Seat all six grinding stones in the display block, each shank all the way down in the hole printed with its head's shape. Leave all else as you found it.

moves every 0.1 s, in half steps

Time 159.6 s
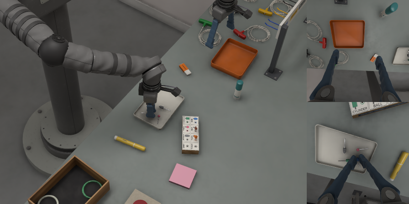C552 R509889538501600500487500401008e431792528 L576855606500600500433500426124e546805682

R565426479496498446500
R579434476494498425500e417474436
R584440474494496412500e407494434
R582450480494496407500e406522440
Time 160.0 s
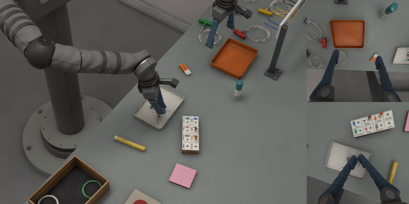C552 R520878534534594497488501401008e421788520 L576855606500600500433500426124e546805682

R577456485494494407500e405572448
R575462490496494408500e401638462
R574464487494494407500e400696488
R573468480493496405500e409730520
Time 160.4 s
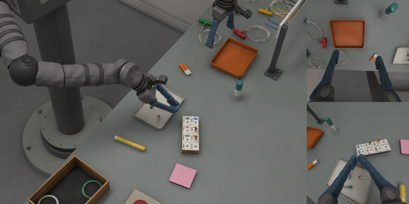C552 R533872532574567496492503400008e407804514 L576855606500600500433500426124e546805682

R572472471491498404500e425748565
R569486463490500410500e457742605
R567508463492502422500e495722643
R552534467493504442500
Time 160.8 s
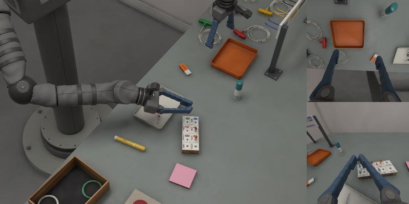C552 R546867528597525496495502400008e400838525 L576855606500600500433500426124e546805682

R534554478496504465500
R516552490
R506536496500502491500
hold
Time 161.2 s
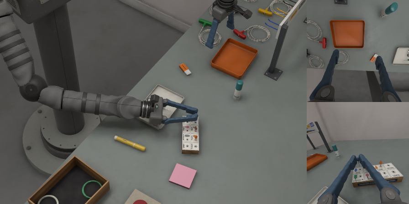C552 R550874525599510495495501400008e404852539 L576855606500600500433500426124e546805682

hold
hold
R500500500
hold
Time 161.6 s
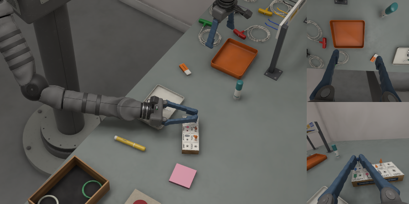C552 R550875525599509495494502400008e404853541 L576855606500600500433500426124e546805682

R502496501499500506500
R504494502501500518500
R504496502499500526500
R502504501500500529500
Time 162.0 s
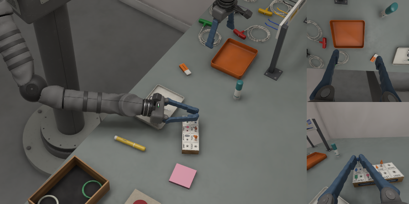C552 R551874525598517495494501400008e405848536 L576855606500600500433500426124e546805682

R498508499500500524500
R497506497
R497504497500500509500
hold
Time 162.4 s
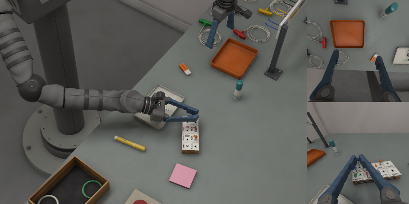C552 R551875525597525494494501400008e406840529 L576855606500600500433500426124e546805682

hold
R500502500499500502500
R500500500
hold
hold
